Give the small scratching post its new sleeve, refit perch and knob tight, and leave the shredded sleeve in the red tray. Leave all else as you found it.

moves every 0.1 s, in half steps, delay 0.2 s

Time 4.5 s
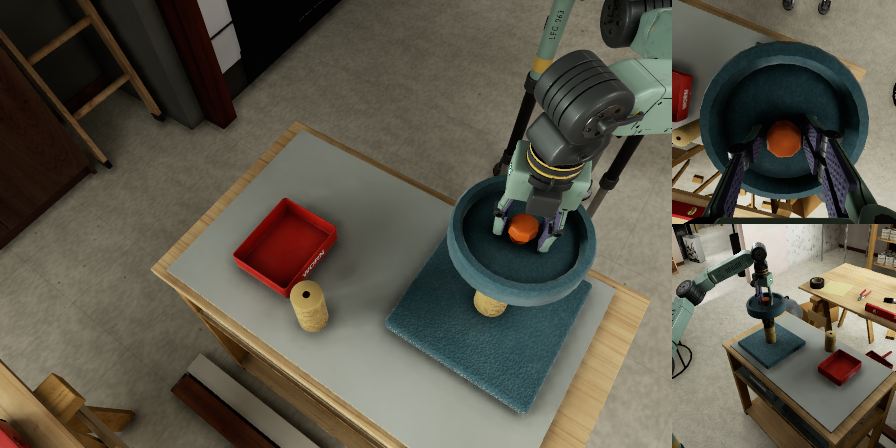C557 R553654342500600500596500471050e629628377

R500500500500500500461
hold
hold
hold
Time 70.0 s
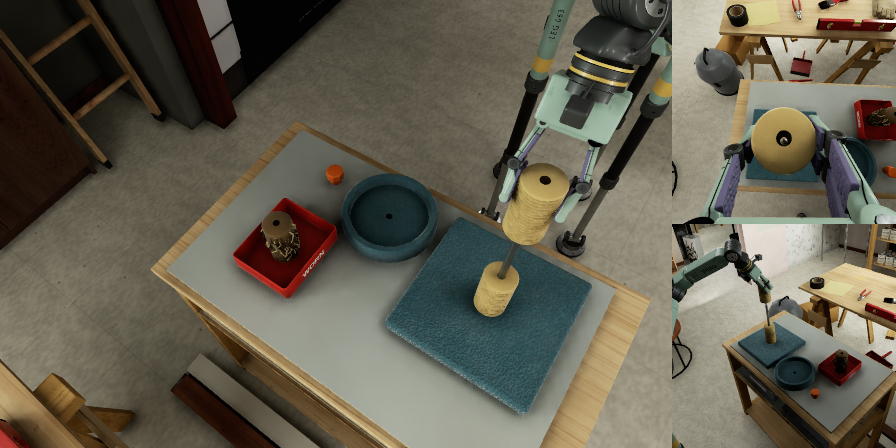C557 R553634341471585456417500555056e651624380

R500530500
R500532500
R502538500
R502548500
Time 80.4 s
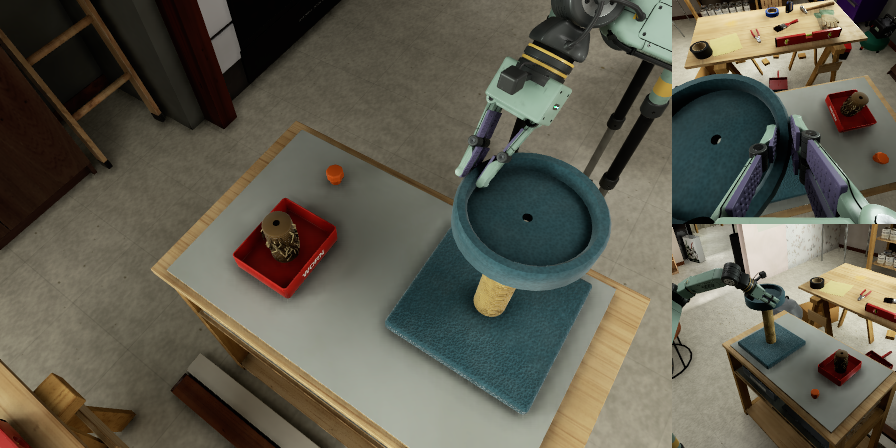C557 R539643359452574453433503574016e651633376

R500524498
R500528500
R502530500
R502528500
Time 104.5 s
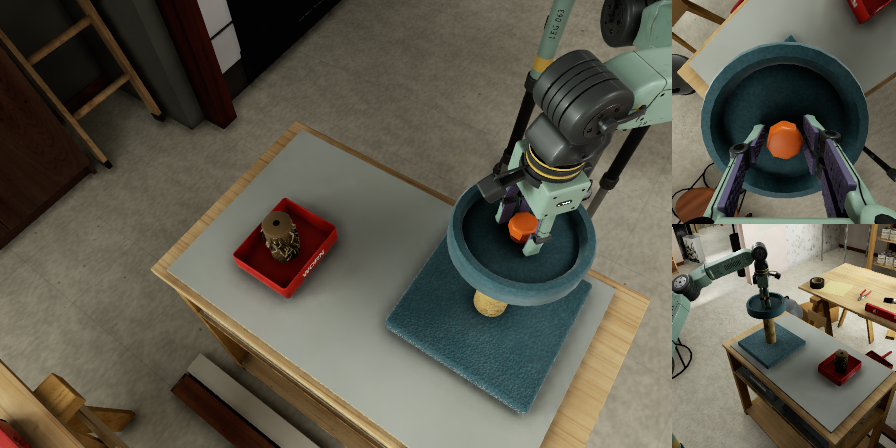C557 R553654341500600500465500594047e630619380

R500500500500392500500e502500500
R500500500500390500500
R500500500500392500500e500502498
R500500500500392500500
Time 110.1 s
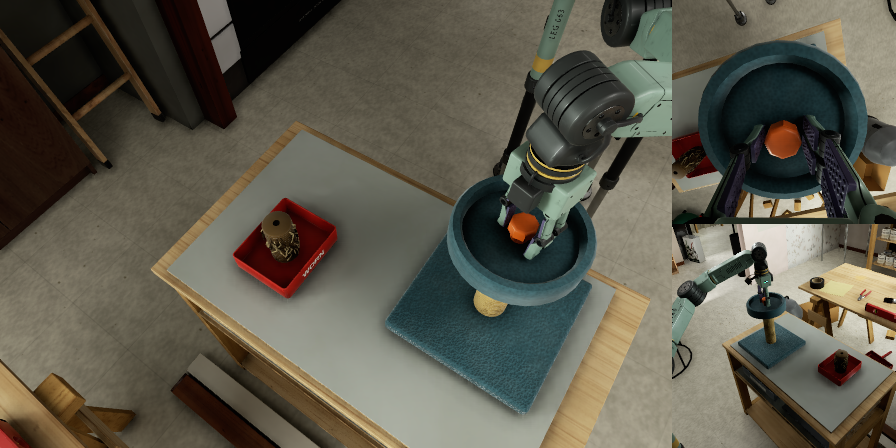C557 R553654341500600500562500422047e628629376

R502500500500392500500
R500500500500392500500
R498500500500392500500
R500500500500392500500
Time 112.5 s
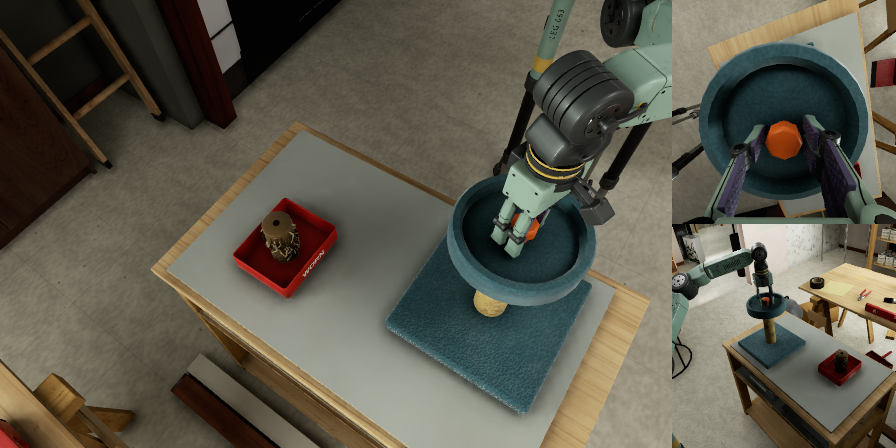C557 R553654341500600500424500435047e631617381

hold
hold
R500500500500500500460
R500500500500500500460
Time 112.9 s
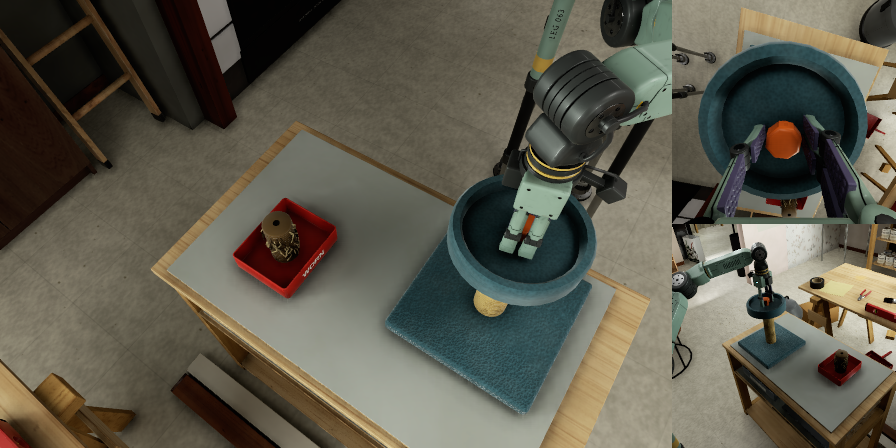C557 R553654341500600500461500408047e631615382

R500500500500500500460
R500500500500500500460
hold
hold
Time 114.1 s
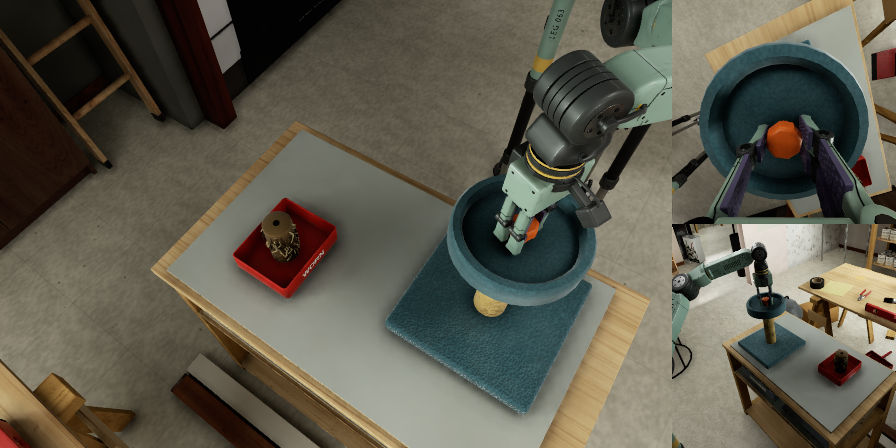C557 R553654341500600500409500458037e631619380

R500500500500608500500
R500500500500606500500
R500500500500606500500
R500500500500610500500
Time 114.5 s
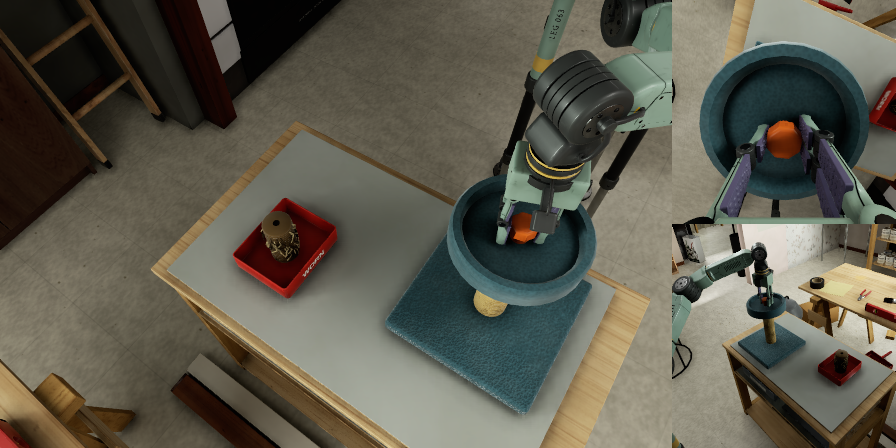C557 R553654341500600500407500538037e630623379

R500500500500608500500
R500500500500608500500
R500500500500610500500
R500500500500606500500
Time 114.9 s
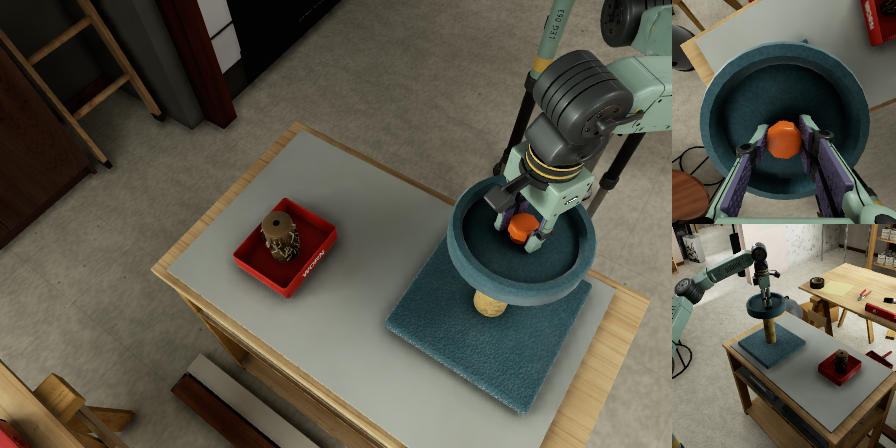C557 R553654341500600500461500592037e630626377

R500500500500608500500e496504497
R500500500500610500500e502494502
R500500500500610500500
R500500498500608500500
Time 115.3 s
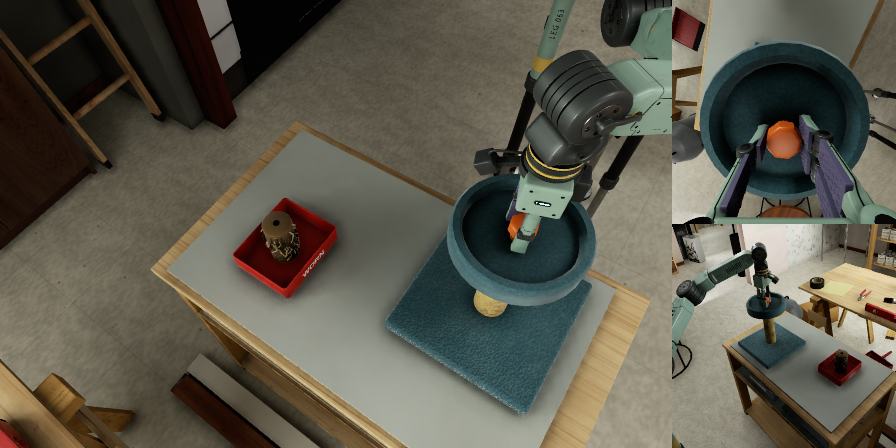C557 R553654341500600500540500592037e629628376

R500500498500606500500
R500500498500606500500e500492502
R500500498500608500500
R500500498500610500500
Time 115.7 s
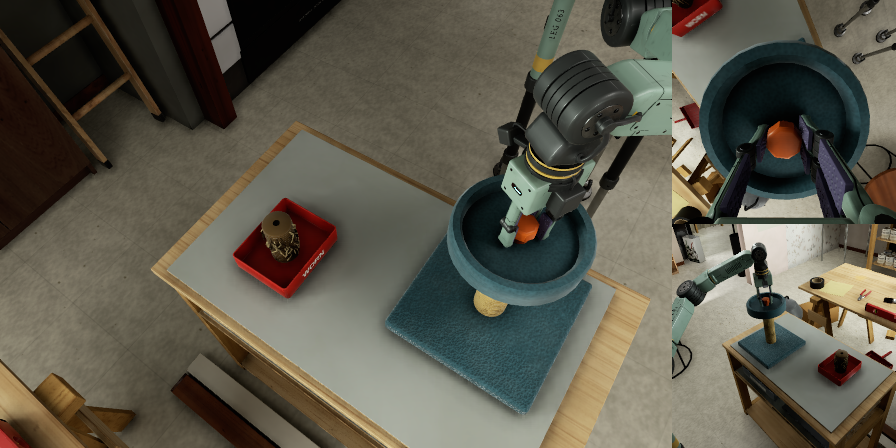C557 R553654342500600500594500534037e629628376

R500500498500606500500
R500500498500606500500
R500500498500598500500
R500500498500558500500
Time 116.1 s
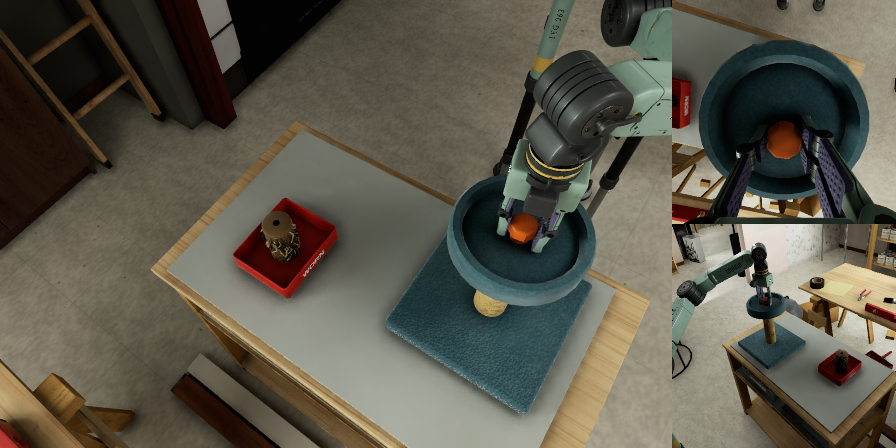C557 R553654342500600500590500456037e629629376

R500500498500520500500
hold
hold
R500500498500498500510
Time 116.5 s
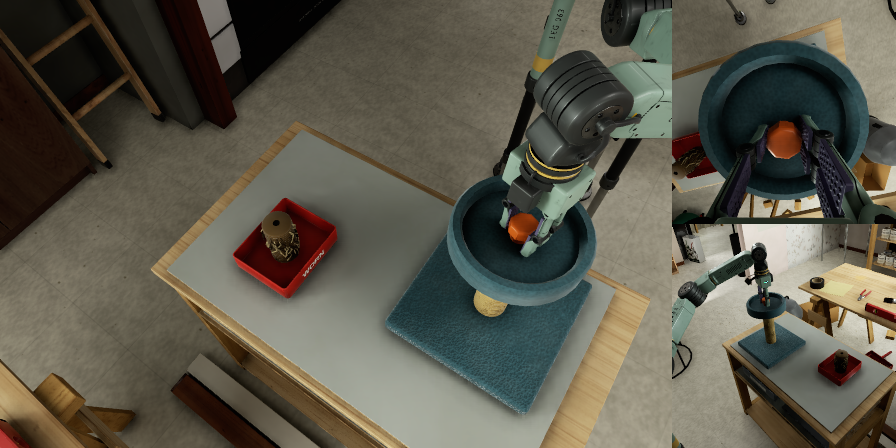C557 R553654342500600500560500420037e628630376

hold
hold
hold
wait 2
R500500502500490500500
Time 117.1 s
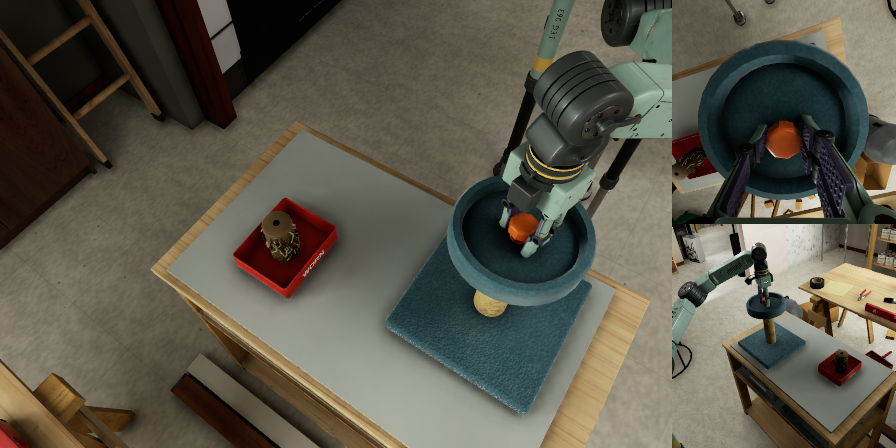C557 R553654341500600500560500420041e628630376

R500500500500450500500
R500500500500412500500
R500500500500394500500
R500500500500392500500
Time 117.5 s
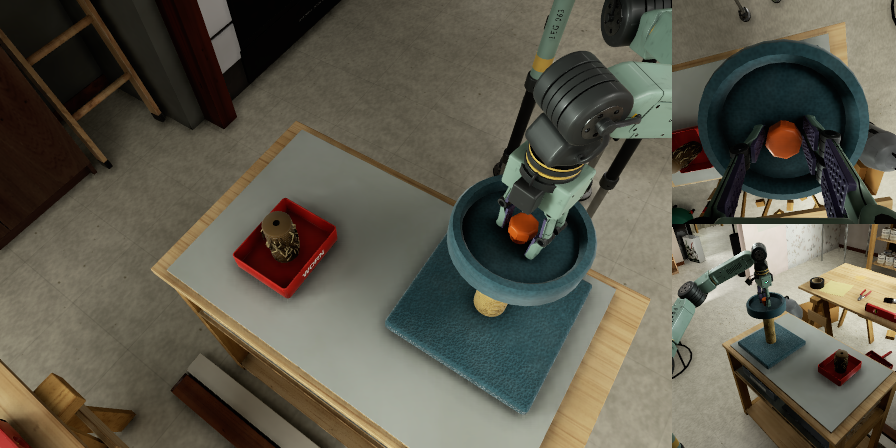C557 R553654341500600500572500430047e629630376

R500500500500394500500
R500500500500394500500
R500500500500390500500
R500500500500392500500
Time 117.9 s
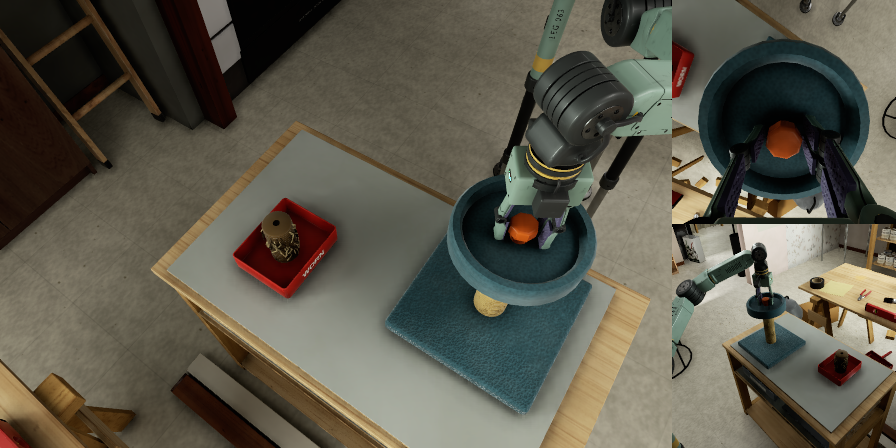C557 R553654341500600500600500502047e629627377

R500500500500392500500
R500500500500390500500
R500500500500392500500
R500500500500394500500
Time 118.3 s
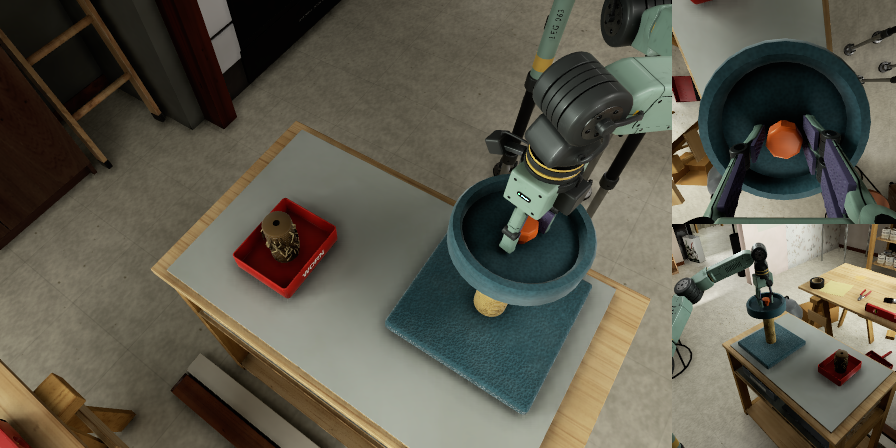C557 R553654341500600500559500580047e630623378

R500500500500392500500
R500498500500394500500
R500500500500392500500
R500500500500390500500
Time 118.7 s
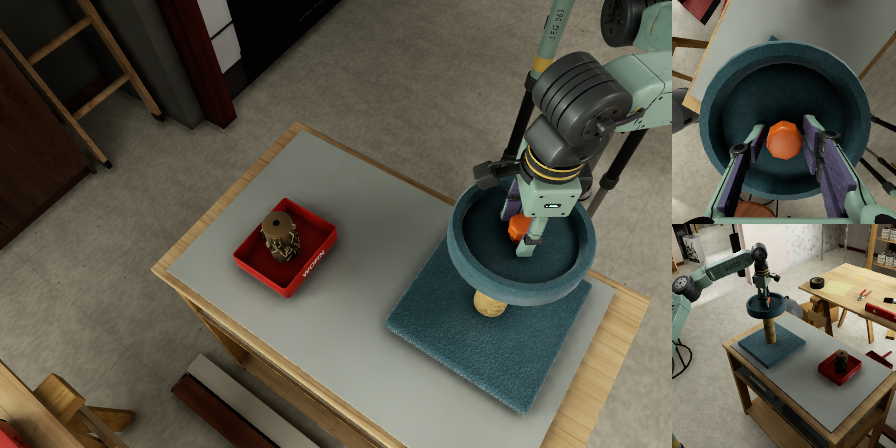C557 R553655341500600500494500600047e630621379

R500500500500392500500
R500500500500392500500e502496502
R500500500500392500500
R500500500500394500500e500504498
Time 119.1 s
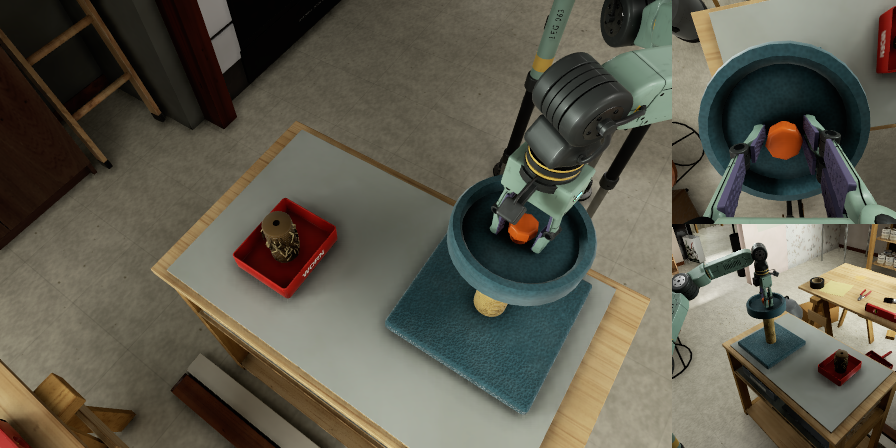C557 R553655341500600500424500565047e630617381

R500498500500394500500e500506498
R500502500500394500500
R500500500500392500500e500498500
R500498500500390500500e498502498
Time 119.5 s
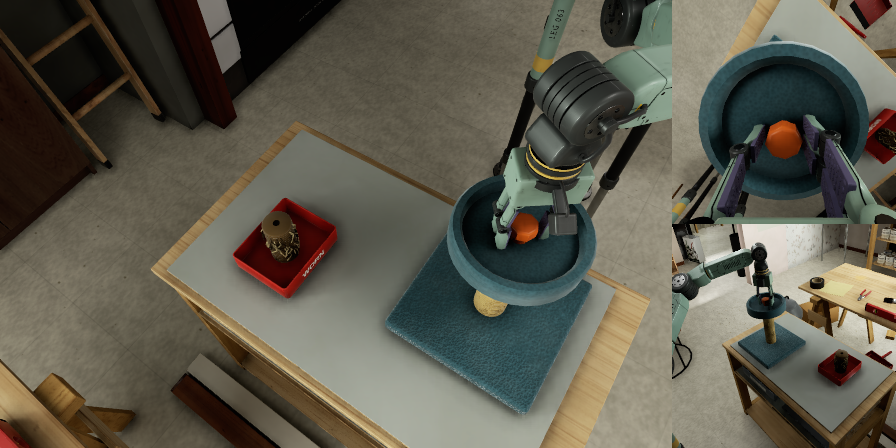C557 R553655341500600500402500480047e631617381

R500500500500390500500
R500502500500402500500e498504498
R500500500500442498500
hold
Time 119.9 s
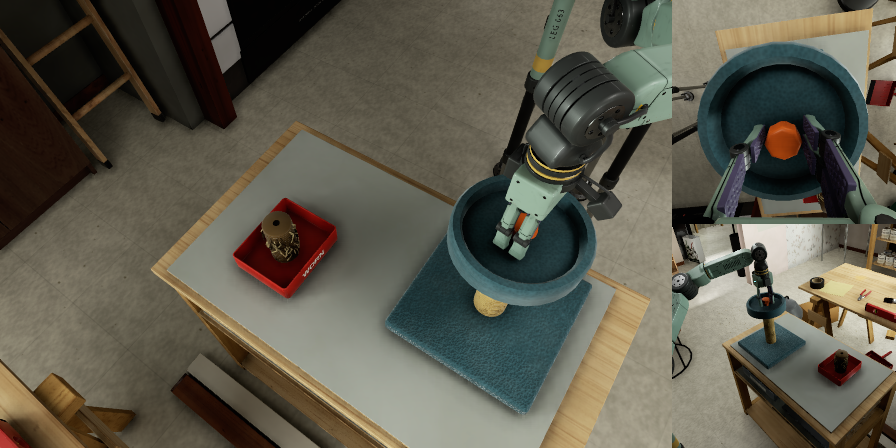C557 R553654341500600500446500416047e631617381

R500500500500498500500
R502500500500500500460
R500500500500500500460
R500500500500500500460
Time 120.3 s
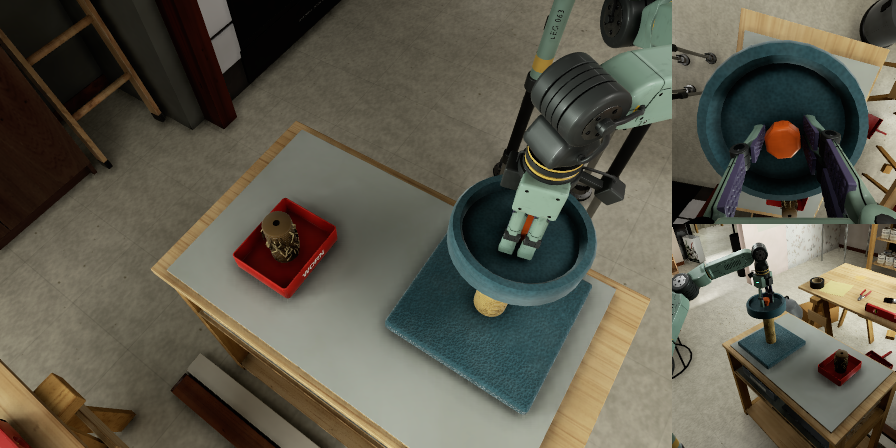C557 R553655341500600500461500408047e630618381

R500500500500500500460
hold
hold
hold
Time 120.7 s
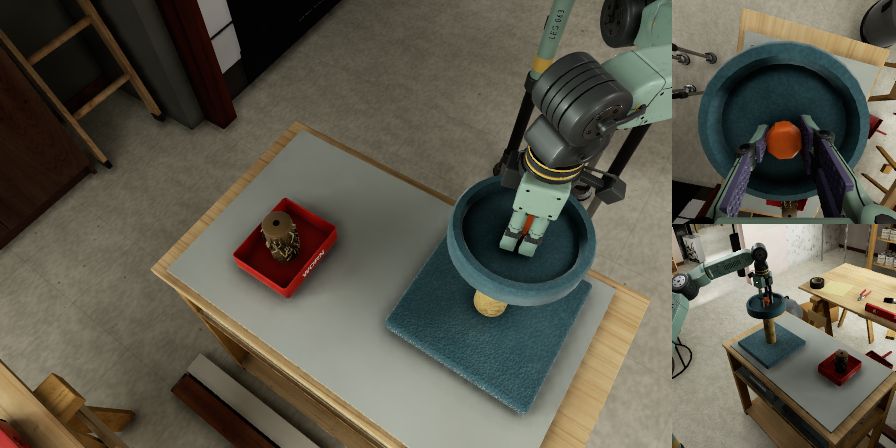C557 R553655341501600500461500408038e630618381

hold
R500500500500512500500
R500500500500552502500
R500500500500590502500
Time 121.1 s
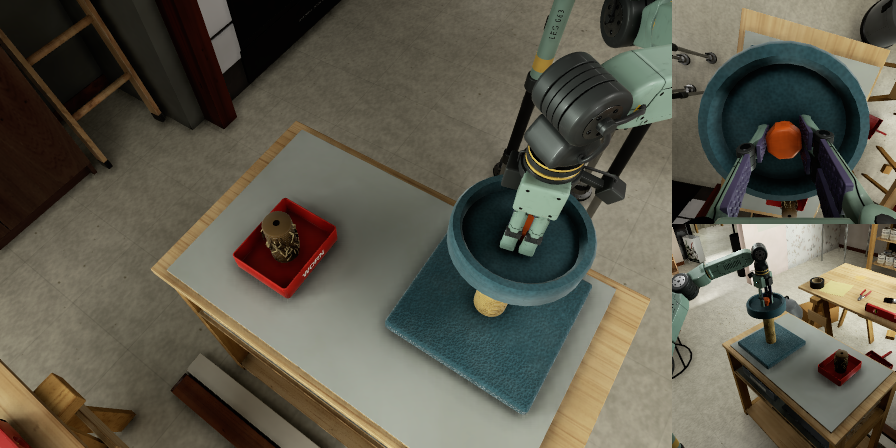C557 R553655341501600500461500408037e630618381

R500500500500608500500
R500500500500610500500
R500500500500612500500
R500500500500612500500
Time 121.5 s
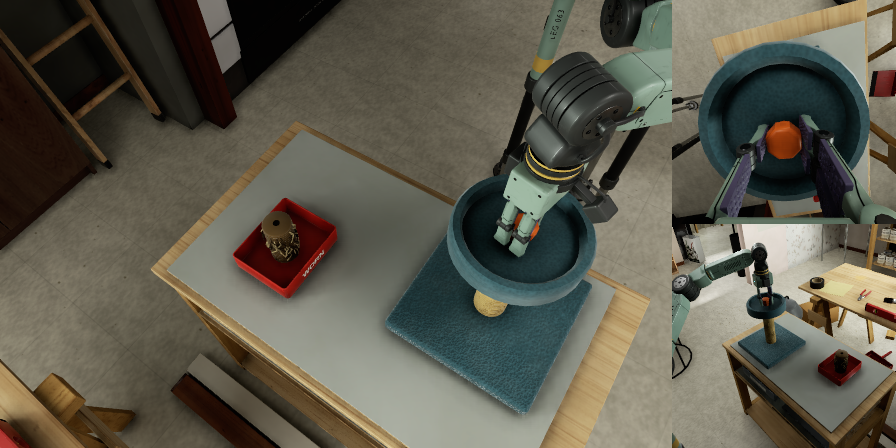C557 R553655341500600500418500443037e630620380

R500500500500614500500
R500500500502614500500
R500500500502612500500
R500500500500612500500
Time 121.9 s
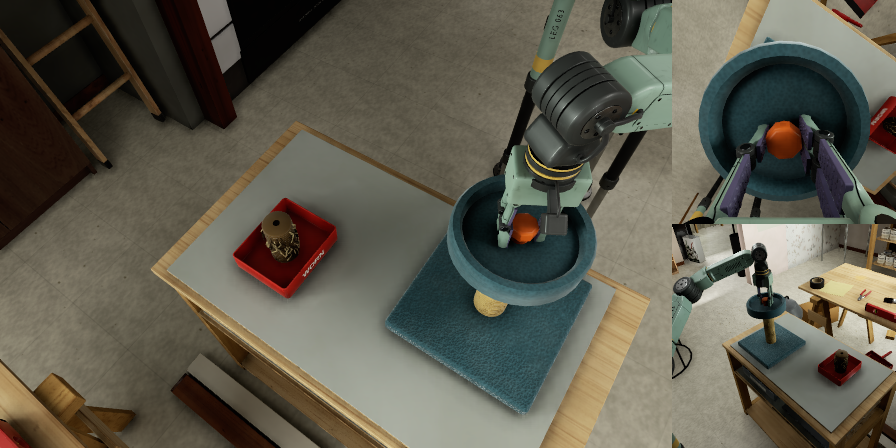C557 R553655341500600500405501532037e630625378

R500500500502610500500
R500500500502614500500
R500500500502614500500
R500500500502612500500e502498500
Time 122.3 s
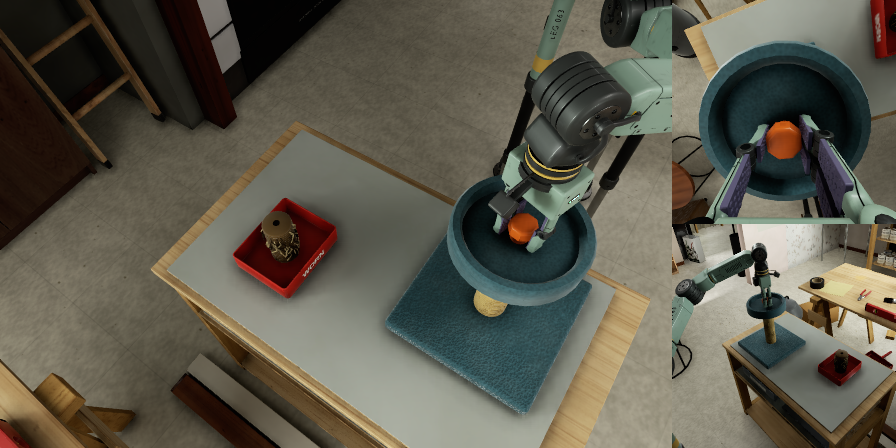C557 R553655341501600500450500587037e629627377

R500500500502610500500
R500500500502612500500
R500500500502612500500
R500500500502612500500e501492504
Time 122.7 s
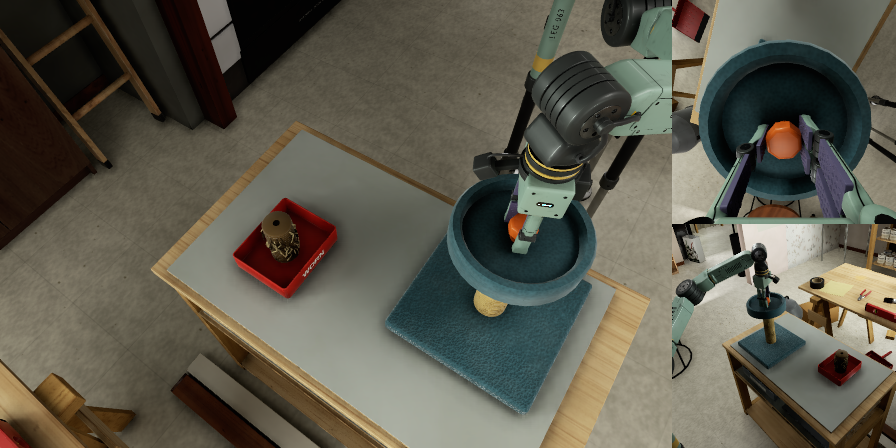C557 R553655341500600499532500595037e629627376

R500500498502610500500
R500500498502604500500
R500500498500584498500
R500500498500568498500
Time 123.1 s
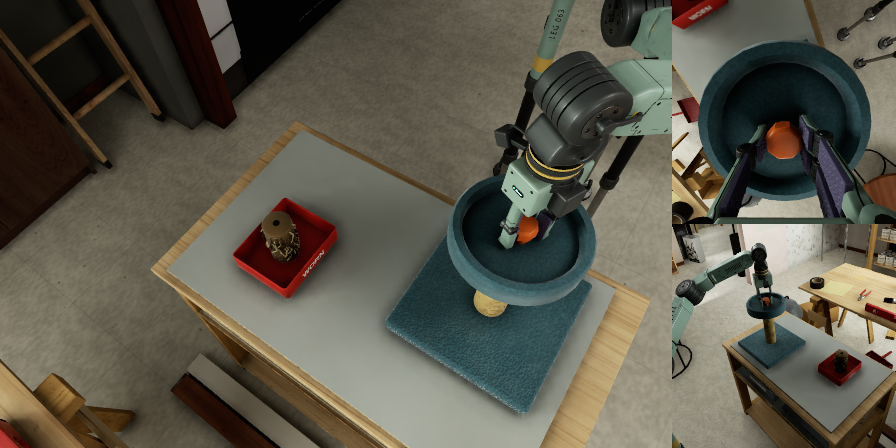C557 R553655341500600500592500539037e629627376

R500500498500560500500
R500500498500556500500e500492502
R500500498500556500500e503482507
R500500498500552500500
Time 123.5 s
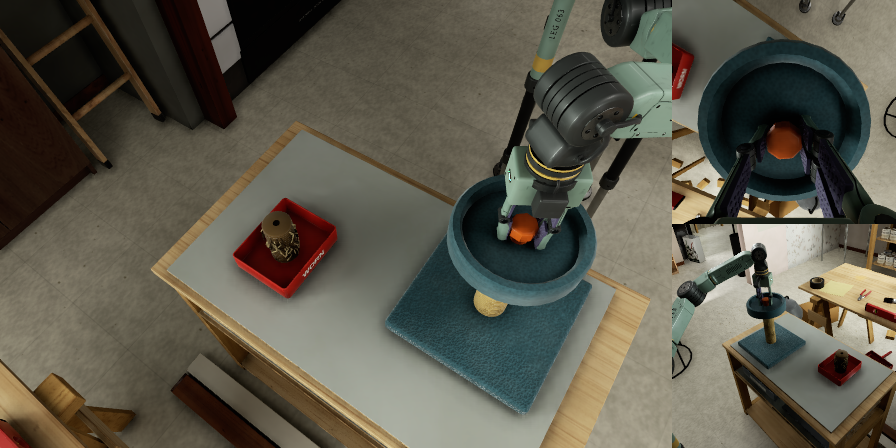C557 R553655342500600500598500480037e629629376

R500498498498534500500
hold
hold
R500500500500500500500
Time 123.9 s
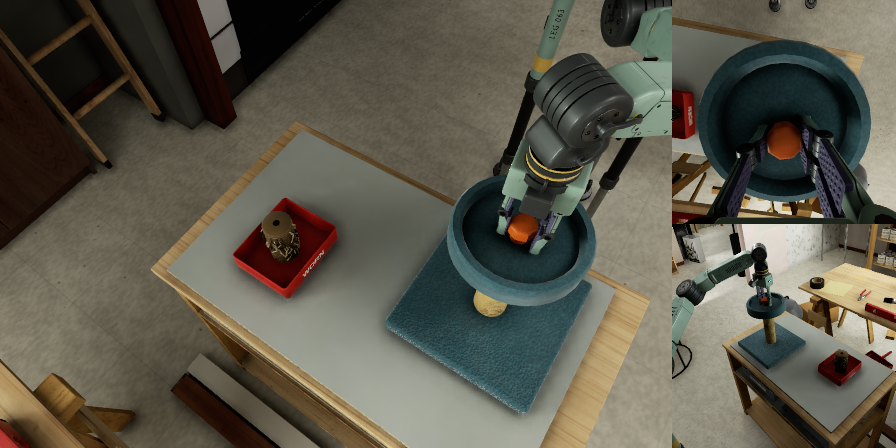C557 R553655342500600501589500454037e629627377

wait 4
R500500500500500500521
hold
hold
hold
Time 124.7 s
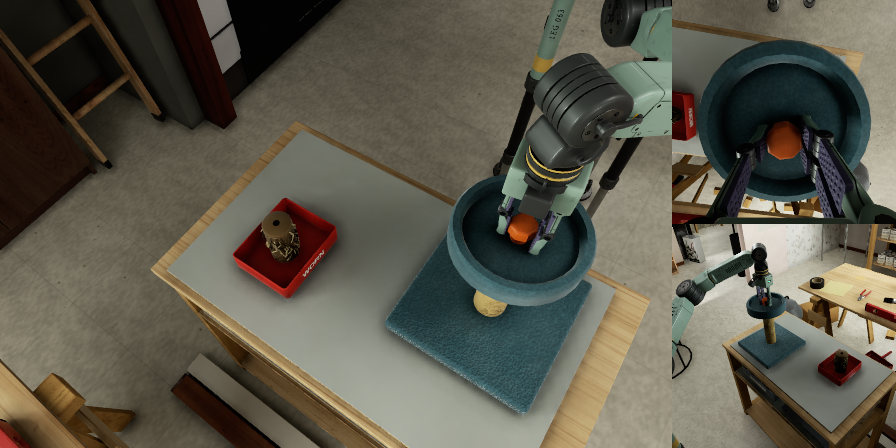C557 R553655342500600501589500453039e629627377

hold
hold
R500488500
R500466498498502500500
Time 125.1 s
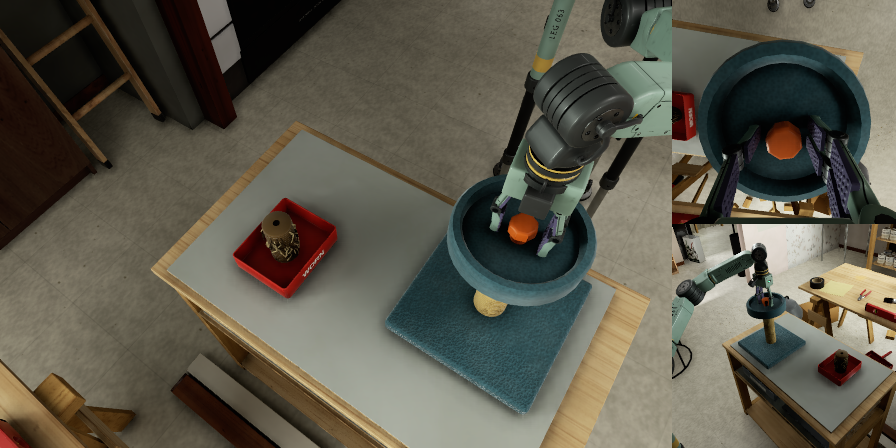C557 R553655342500600501588500453058e629627377

R502450502498502500506
R505448507495500503500
R512458516489498506518
R520468529480498511500
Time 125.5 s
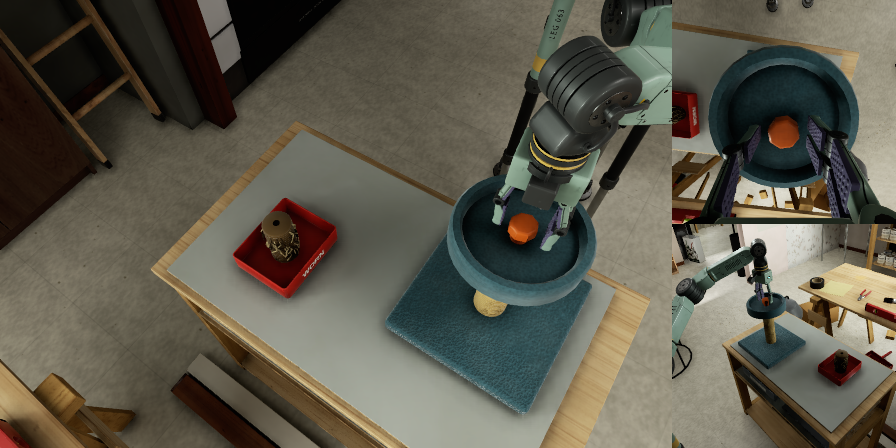C557 R553649342500600500588500453058e627624378

R527476538475498517518
R528480543475498519500
R528484543475498519521
R528486543477500517500
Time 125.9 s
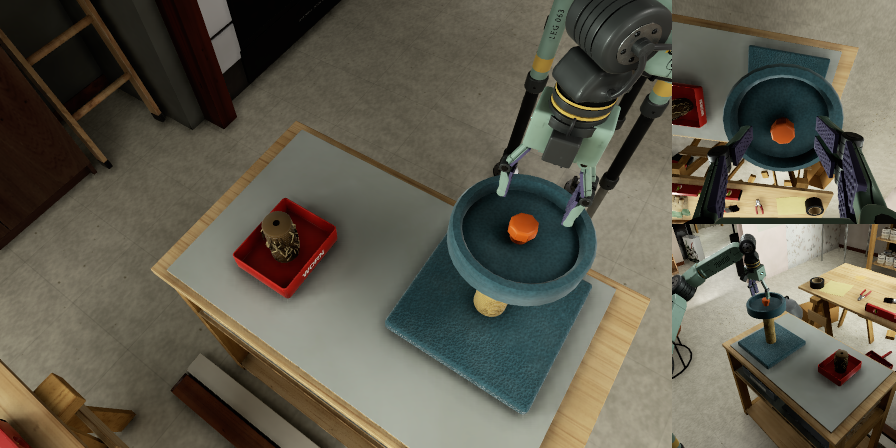C557 R557641347492599487589501454080e640620380

R528486543477500517519
R528486543475498517500
R525488536478498515516
R520492529484500512500
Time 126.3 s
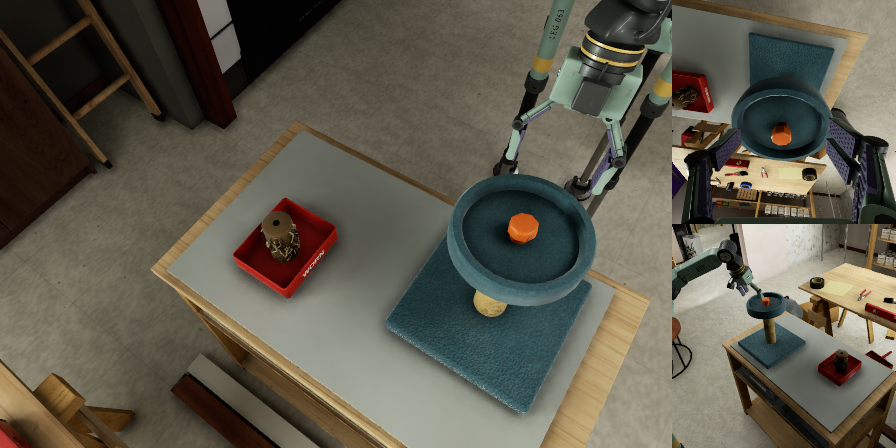C557 R563638357479593468589504454104e657620383

R511494518491500509500
R505498509
hold
hold
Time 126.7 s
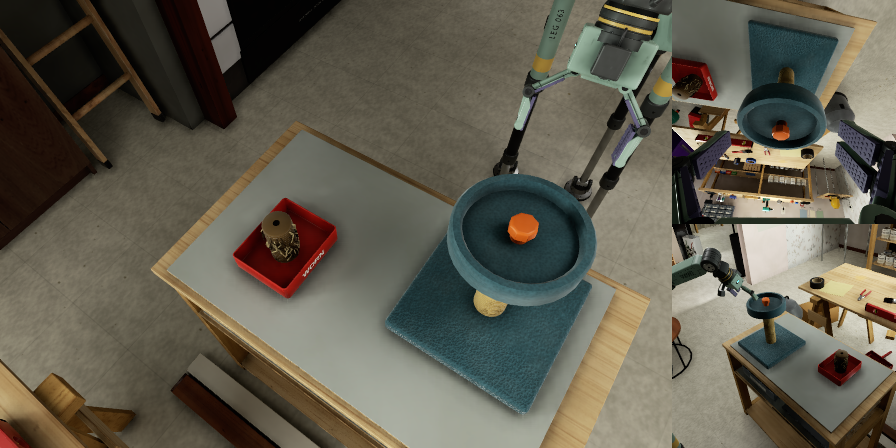C557 R568636363470585456588507454120e668621387

hold
hold
hold
hold
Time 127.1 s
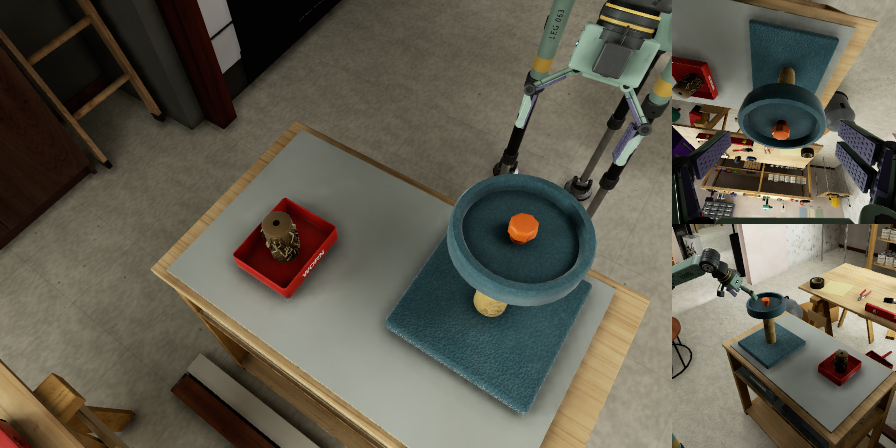C557 R568636363471585456588507454120e668621387

hold
hold
hold
hold
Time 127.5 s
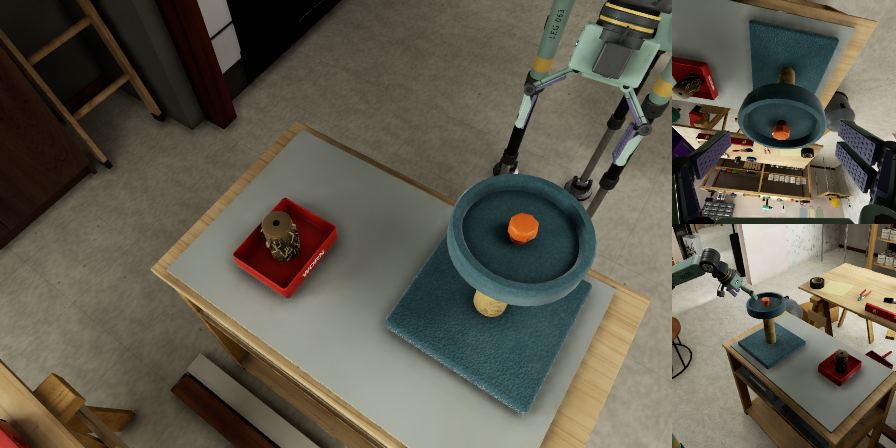C557 R568636363471585456588507454120e668621387

hold
hold
hold
hold
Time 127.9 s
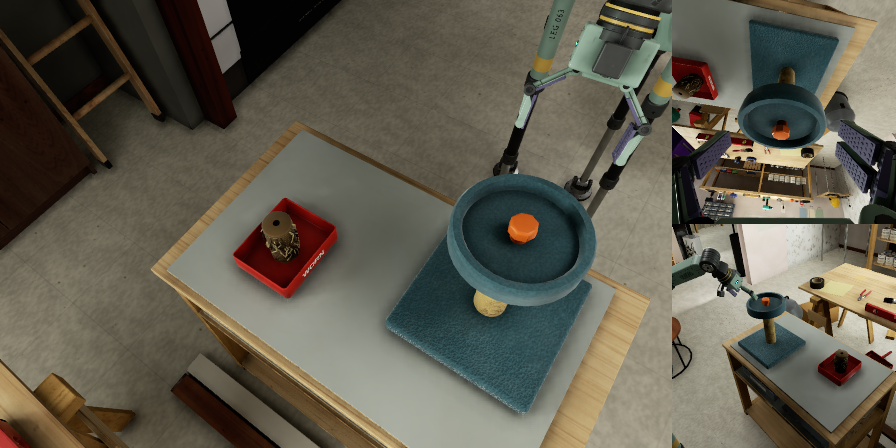C557 R568636363471585456588507454120e668621387

done
